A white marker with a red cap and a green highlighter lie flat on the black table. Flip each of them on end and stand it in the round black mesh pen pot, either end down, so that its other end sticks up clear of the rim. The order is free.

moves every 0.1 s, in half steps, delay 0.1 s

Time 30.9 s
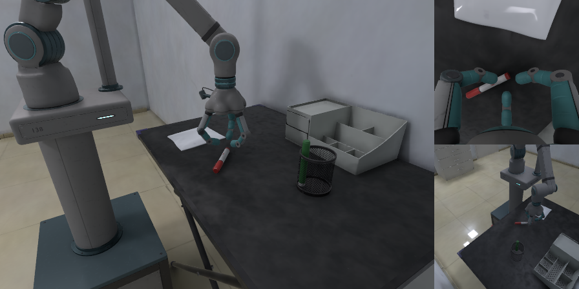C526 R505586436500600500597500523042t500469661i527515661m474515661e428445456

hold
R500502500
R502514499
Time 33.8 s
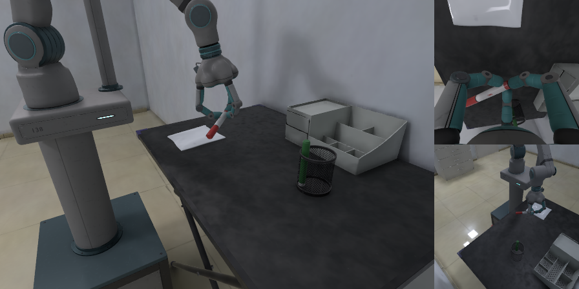C526 R506562435523597499597477502014t500482660i512507658m485510660e406430457

R504440494505522473500t500503498i499499498
R506440492508522474500t500503499i500499500m502495498
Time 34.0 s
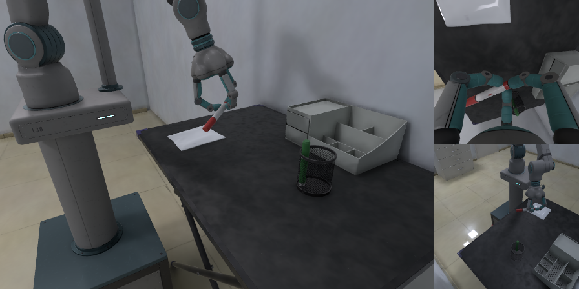C526 R506556435533594499594467493014t500482660i512507658m485509660e399427457

R509442489508522474500i500499500
R512444485508524474500m502496498
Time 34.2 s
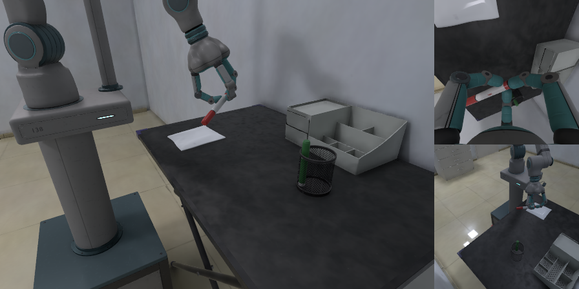C526 R507549434542591498590458484014t500481660i512507657m485509660e392424457

R515446482510522473500t500504498i499499499m503496497
R518450479512522473500t500504497i498499498m503495496
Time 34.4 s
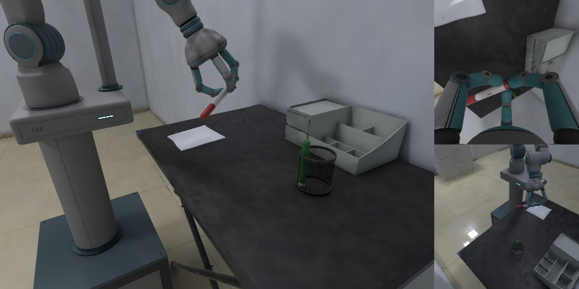C526 R509543433551586497583450475014t500481661i513507658m484509661e387423457

R521454476510522473500t500505497m504495496
R527460474510522473500
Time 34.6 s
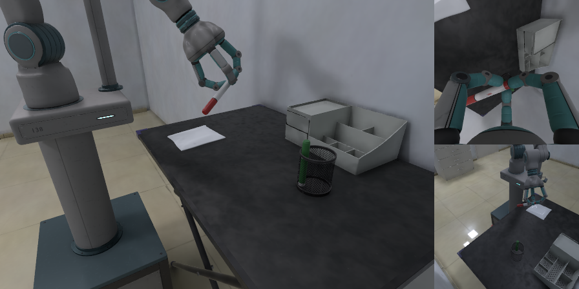C526 R511537430559581496575443466014t500481661i512506657m484509660e383422457

R530462471512522473500t500504497
R531470466512520473500m504494497
